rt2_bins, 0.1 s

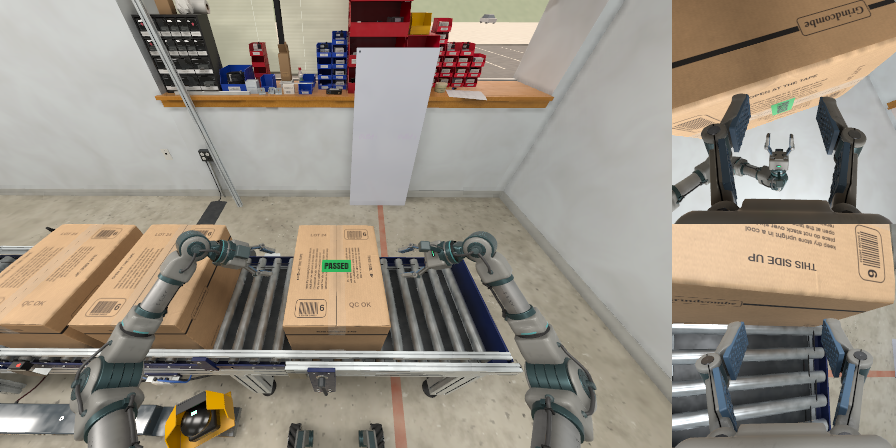R 598 -216 941, 28 66 -70, 93 0 37, 67. L 597 213 945, 27 -67 -69, 93 0 37, 61. Base. Head 0 44. Camera 174 0 1527, 72 0 -70, 0 -100 0

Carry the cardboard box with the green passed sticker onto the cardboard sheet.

0 132 129 110 128 128 128 77 132 126 110 128 128 128 77 128 128 128 128 128
